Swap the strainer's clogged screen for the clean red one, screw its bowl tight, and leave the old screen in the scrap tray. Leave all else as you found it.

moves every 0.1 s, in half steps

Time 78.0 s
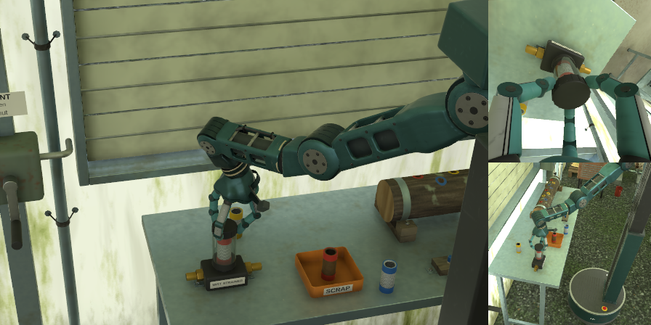C532 R498775619480598500402480496048t500469650i529517651m473516652e545701581

R497500494498622502500
R495500493500622502500
R494500495500622502500
R494500497500622502500
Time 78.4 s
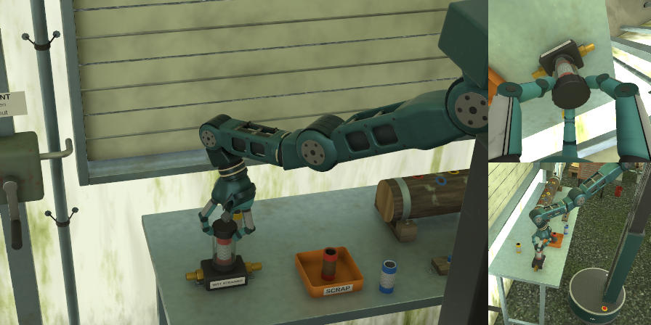C532 R498776618486598515433480571048t500469650i529517651m472516652e545698584

R492500497500620502500
R492500499502620502500
R492500499502622502500
R492500501502622502500
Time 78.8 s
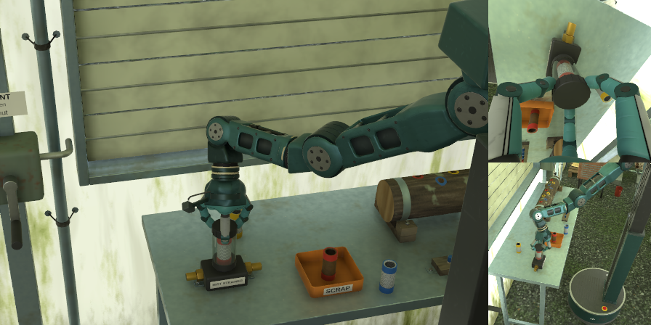C532 R497776618503598520509479597048t500469650i529517651m472516652e548702584

R494498503502622502500
R494500503502622502500
R496500504502622500500
R495500506502622500500t500538479m547474461
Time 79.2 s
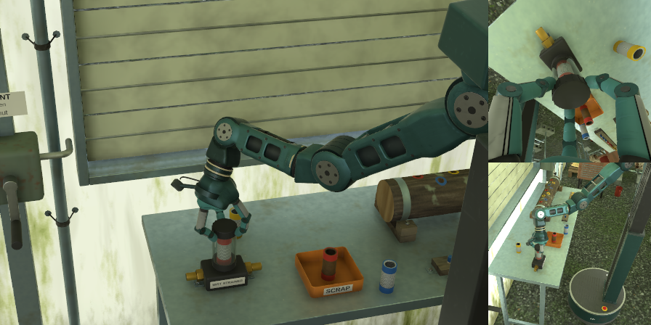C532 R497776618517598511580480557048t500469650i529517651m473516652e552708581

R497500506502622500500m547474461
R499498506502620500500m547474461
R499498506500618498500i452473462m547474461
R500500504500602498500m547474461
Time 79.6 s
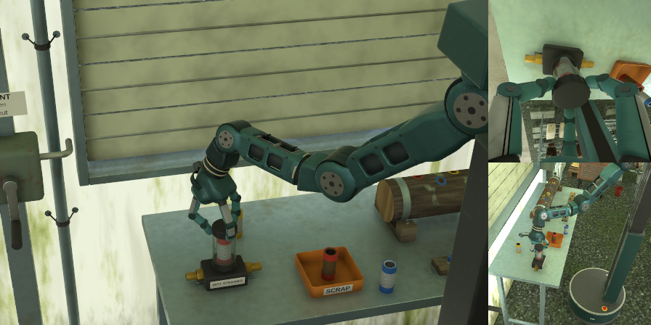C532 R497776619520598497597479489048t500469650i529517651m473516652e555712578

R502498504502580500500m548474461
R500498502502546500500m548475461
R500498500500518498500m548475461
R500498500m548475461
